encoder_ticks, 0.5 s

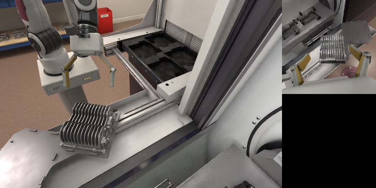R joints -32 2 128 122 -43 102, 465 88 198, 58 -32 -75, -48 -88 0, 144. Camera 865 50 556, -57 37 -73, 51 86 3
1686,2069,3506,3436,1560,3213,144

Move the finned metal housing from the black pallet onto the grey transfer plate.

done
